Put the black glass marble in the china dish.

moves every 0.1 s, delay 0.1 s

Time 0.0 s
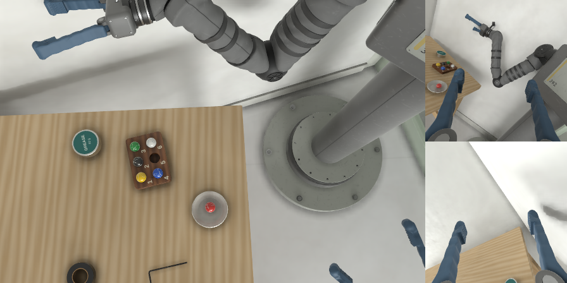C577 R416663339402507482487544589124e531725350 L558667242447507585578465552124e653704227

hold
Re498501514
Re494502535
Re490501553
Re488497561
R500500500e487492563
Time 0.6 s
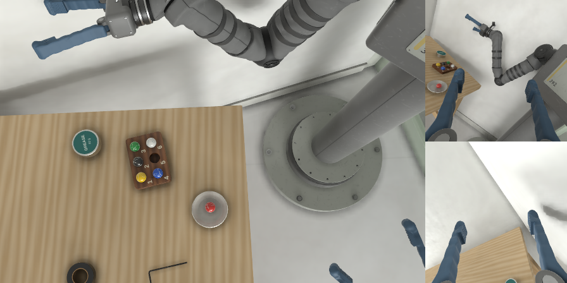C577 R416663339402507483487544589124e528725365 L558667242447507585578465552124e653704227

Re486488563
Re485483562
Re485478560
R500500501500500500460
R499501502499500500460
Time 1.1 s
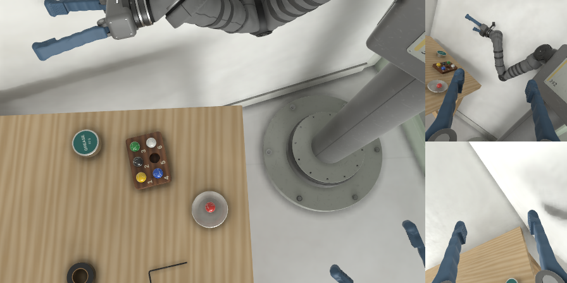C577 R416662338402507483487544589124e525722380 L558667241447507585578465552124e653704227

R499501501500500500460
R500500501500500500460
R500500501500500500460
R500500501500500500460
R500500500500500500460e502502493
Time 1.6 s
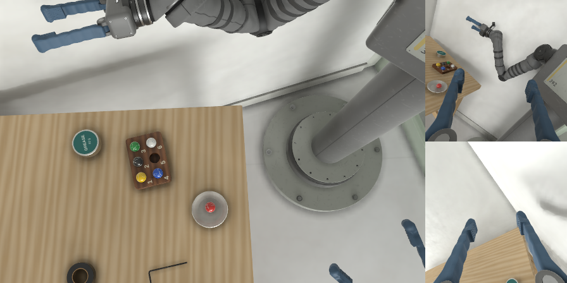C577 R416663338402507483487545588073e525722380 L558667242447507585578465552124e653704227

R500500500500500500480e503503488
Re504504483
R500500500 L500500500
hold
hold
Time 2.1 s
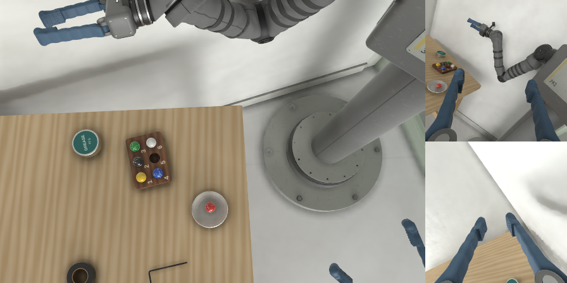C577 R416663339402507483487545588041e526723376 L558667242447507585578465552124e653704227

R500500500
hold
R503504496501501499500 L500500500
R507510489502503497500
R513519479503506494500
R519528471505508491500
R524534465506510489500
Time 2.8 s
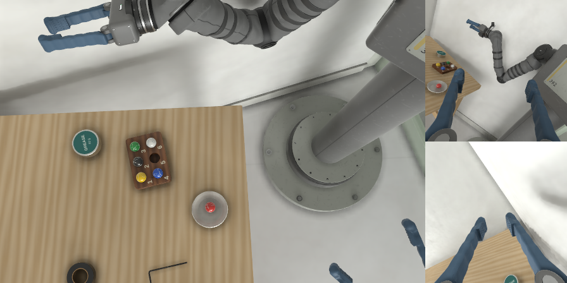C577 R419667334402512487493543590041e529725367 L558667242447507585578465552124e653704227

R526536463507511488500
R526537462507511488500e526502441
R526537462507511488500e527499444
R527537461507511488500e527496448
R527537461507512488500
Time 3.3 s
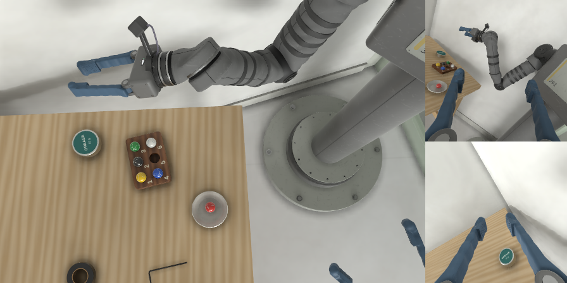C577 R429682319404528503513534593041e538726348 L558667242447507585578465552124e653704227

R524534466506511489500
R520528472505509491500
R513518482503505494500
R506509491
R502503497
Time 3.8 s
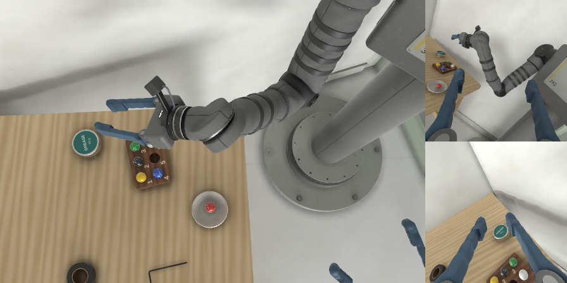C577 R439696305411541520531523592041e547724331 L558667242447507585578465552124e653704227

hold
hold
R503509495502499498500
R506519489503498495500
R510533481506497493500
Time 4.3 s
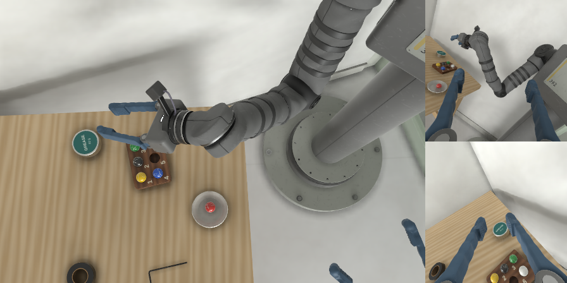C577 R440697304411542520532522592041e548723330 L558667242447507585578465552124e653704227

R512541477507496491500
R512546476508495490500
R511545478507495490500
R509540483506495492500
R507533487505496493500
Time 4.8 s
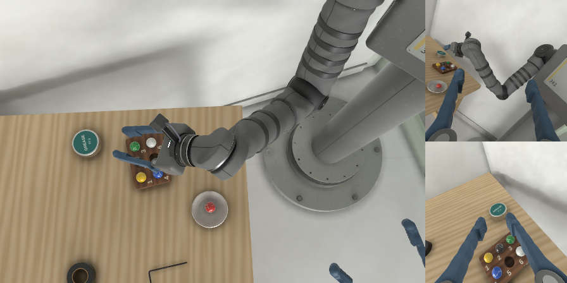C577 R444714295416551520528508596041e553724329 L558667242447507585578465552124e653704227

R505525491504497495500
R504518494503498496500
R502511497
hold
hold
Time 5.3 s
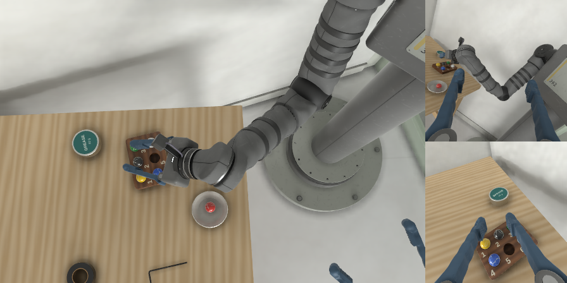C577 R447725291419556520524500597041e554724330 L558667242447507585578465552124e653704227

hold
R499502500500503500500
R499504500500507500500
R499507500500511500500
R499508501500513500500e494491484
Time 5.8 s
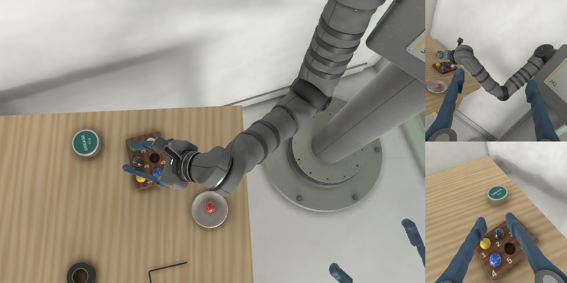C577 R446726291421556524529500596041e554724328 L558667242447507585578465552124e653704227

R499508501500514500500e489492486
R499508502500513500500e489491487
R499507501500512500500
R500507501500511499500
R500508500500509500500
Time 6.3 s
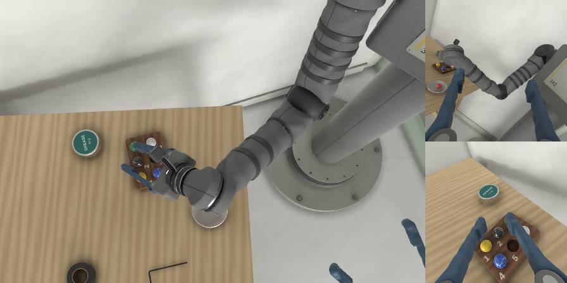C577 R446730291427556539547500588041e551720322 L558667242447507585578465552124e653704227

R501508500500507500500
R500510500
R500511500
R499511501
R500509501
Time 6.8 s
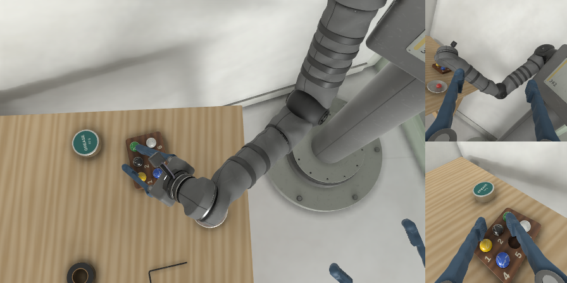C577 R446734291430556545554500584041e550718318 L558667242447507585578465552124e653704227

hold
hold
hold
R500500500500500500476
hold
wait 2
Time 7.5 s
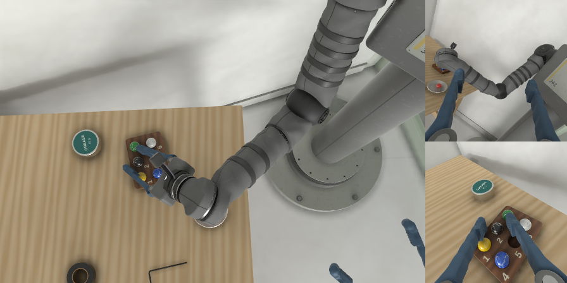C577 R446736291430556545554500584039e550718319 L558667242447507585578465552124e653704227

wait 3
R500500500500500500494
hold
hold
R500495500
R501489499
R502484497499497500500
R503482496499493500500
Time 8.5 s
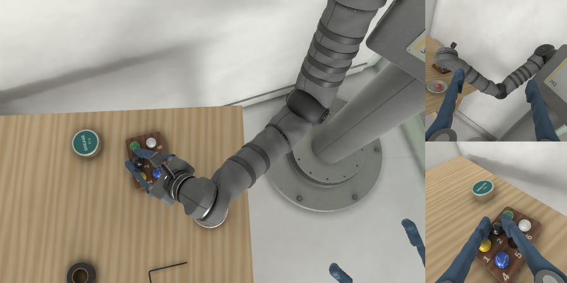C577 R446735291430556545554500584021e550718318 L558667242447507585578465552124e653704227

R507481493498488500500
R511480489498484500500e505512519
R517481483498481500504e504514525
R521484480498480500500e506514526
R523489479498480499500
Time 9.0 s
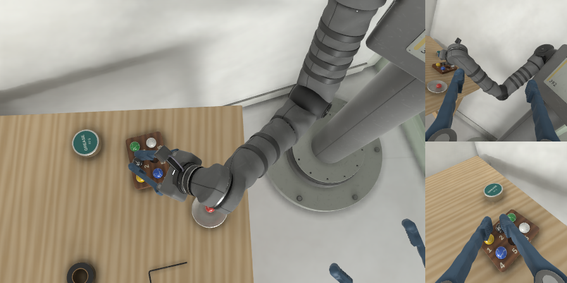C577 R450726287423557530538502593015e553721324 L558667242447507585578465552124e653704227

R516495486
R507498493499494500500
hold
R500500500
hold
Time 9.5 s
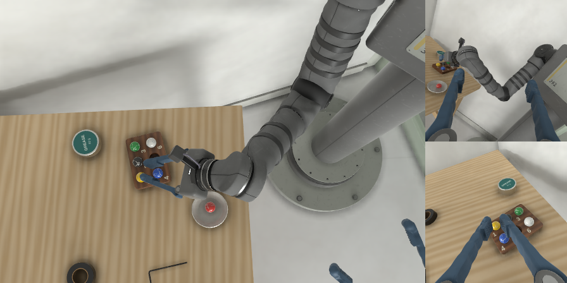C577 R456723282420558514520504598016e555724330 L558667242447507585578465552124e653704227

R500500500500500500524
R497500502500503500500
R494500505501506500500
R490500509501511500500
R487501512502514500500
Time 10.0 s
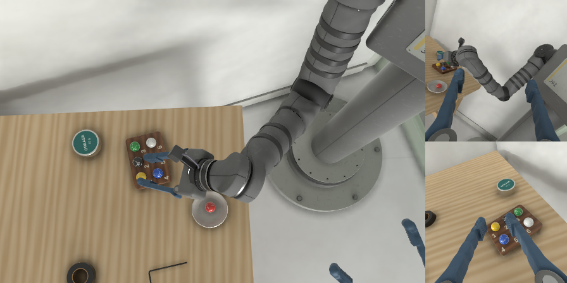C577 R455723283420558517523504597040e555724329 L558667242447507585578465552124e653704227

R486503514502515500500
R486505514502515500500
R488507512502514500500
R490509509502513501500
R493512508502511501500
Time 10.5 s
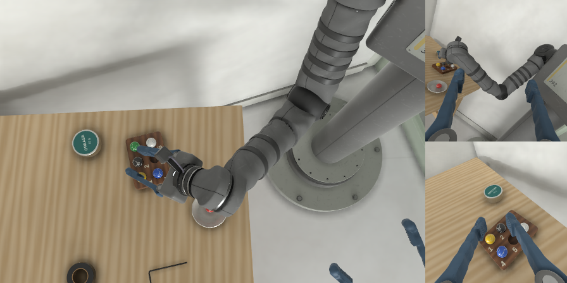C577 R449725288426557535544501590040e551720321 L558667242447507585578465552124e653704227

R494514507501508500500
R495517505500505500500
R496518503500502500500
R498517502
R499515502
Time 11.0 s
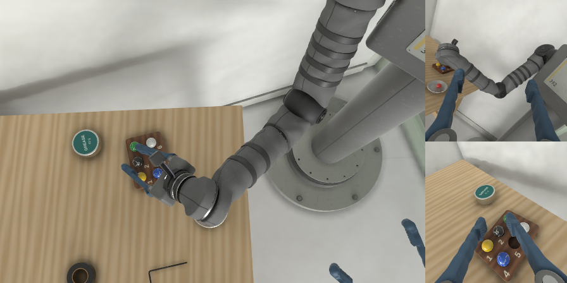C577 R446731291430556545554500584040e548718319 L558667242447507585578465552124e653704227

R499512501
R499509500
hold
R500502500
hold
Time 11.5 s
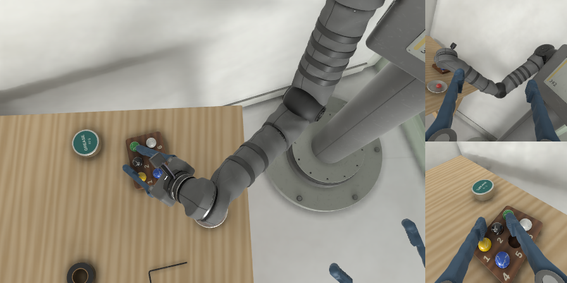C577 R446736291430556545554500584040e548719320 L558667242447507585578465552124e653704227

R500500500500500500474
hold
hold
hold
hold
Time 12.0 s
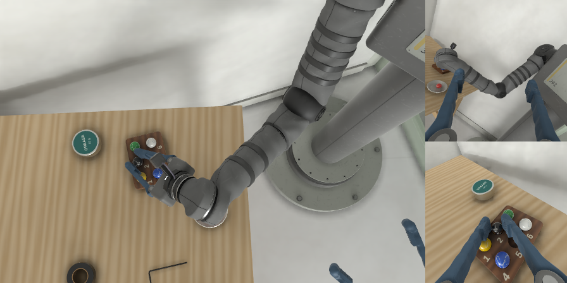C577 R446736291430556545554500584022e548719320 L558667242447507585578465552124e653704227

hold
hold
R500500500500500500490
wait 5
R500496500
R501491500
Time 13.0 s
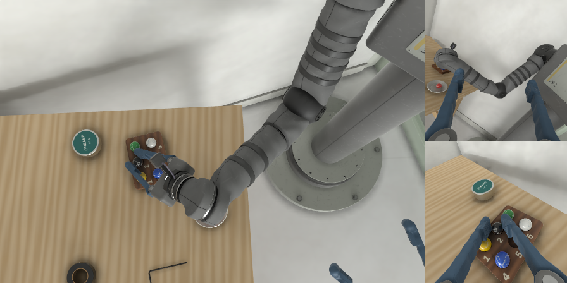C577 R446736291430556545554500584022e548719320 L558667242447507585578465552124e653704227

R501485499500498500500
R502481498499496500500
R505478495498493500500
R509477491498489500500
R516480485497485500500
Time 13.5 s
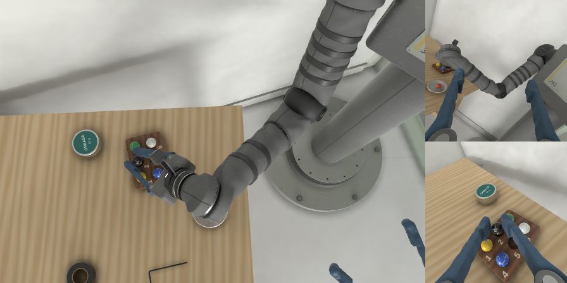C577 R447729290428557540549501587022e550719321 L558667242447507585578465552124e653704227

R521483481497482500500
R526488477496480500500e509514525
R529492474496480500500e506514528
R530497473496479500500
R532500472496479500500
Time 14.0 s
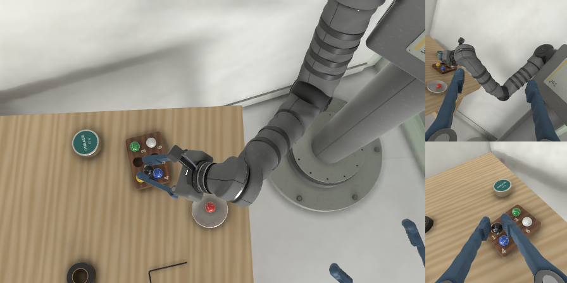C577 R458722281420558514522506597022e555725331 L558667242447507585578465552124e653704227

R531502473496479500500
R531504473496479500500
R531506473496478499500
R531507474496478499500
R529509475496480499500
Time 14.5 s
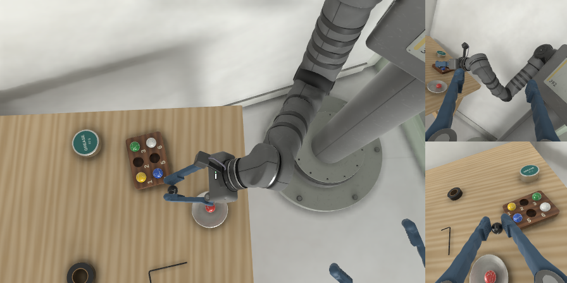C577 R470724270419558487493512599022e558729340 L558667242447507585578465552124e653704227

R527510477496482500500
R524510480496485500500
R521511484498489500500
R516510487
R512509490
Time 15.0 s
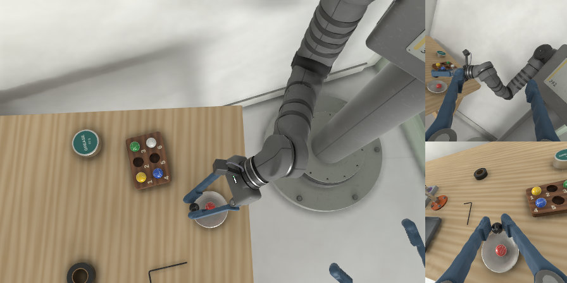C577 R482728260426557464468517593022e558731351 L558667242447507585578465552124e653704227

R507506494499499499500
hold
hold
hold
R500506499
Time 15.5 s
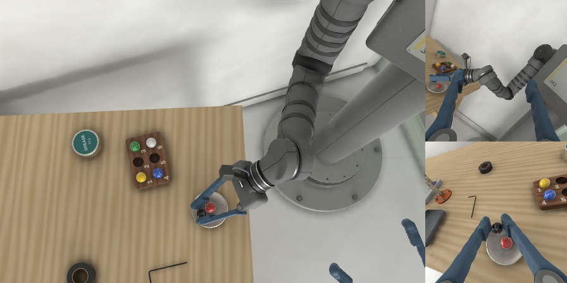C577 R485730257427557462466518592022e558731352 L558667242447507585578465552124e653704227

R501512498501500501500
R501516498
R501516499
R501513500
R501509501
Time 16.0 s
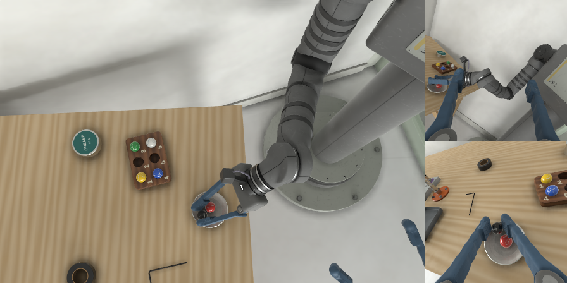C577 R485735256427557462466517592022e558731353 L558667242447507585578465552124e653704227

R500505500
hold
hold
hold
R500500501500501500510
hold
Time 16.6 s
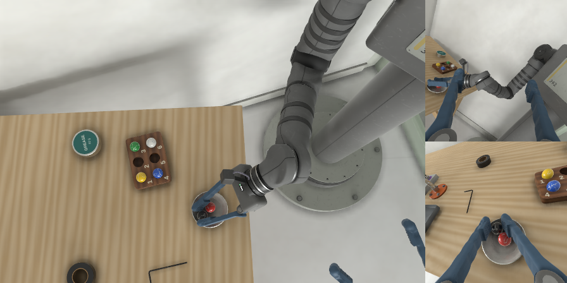C577 R486737257427557462466517592022e558731355 L558667242447507585578465552124e653704227

hold
R500500500
hold
hold
R500499500
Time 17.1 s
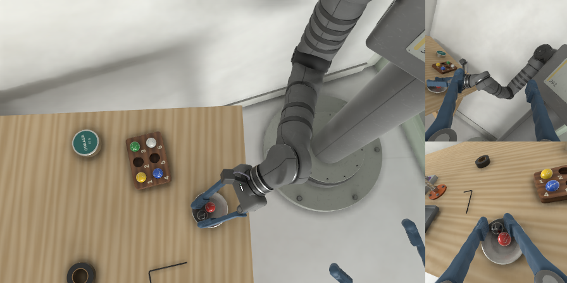C577 R486737257427557463466517593032e558731354 L558667242447507585578465552124e653704227

R500493500
R501485501500500500539
R502473504
R504463507
R508455513
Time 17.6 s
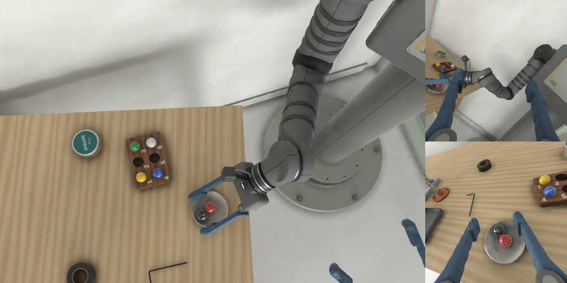C577 R486729258427557463466517593071e559731352 L558667242447507585578465552124e653704227

R510452518
R511458520500500500500
R509469517
R505483510
R502493505
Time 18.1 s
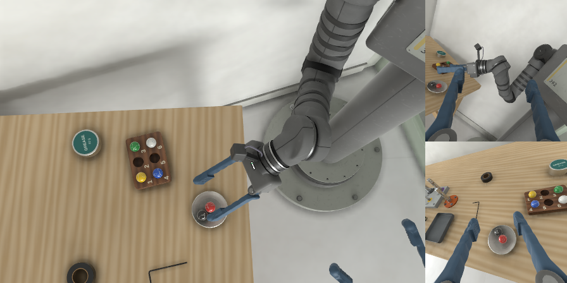C577 R490713265427557462466517592071e565730347 L558667242447507585578465552124e653704227

hold
hold
hold
hold
hold
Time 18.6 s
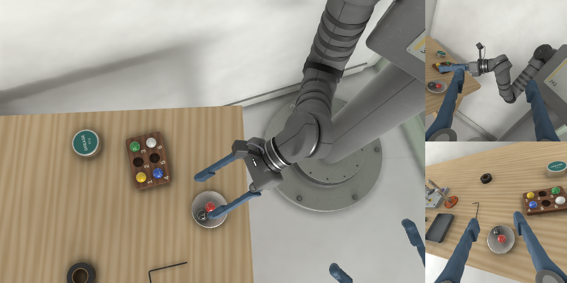C577 R490712266427557463466517593071e565730347 L558667242447507585578465552124e653704227

hold
hold
hold
hold
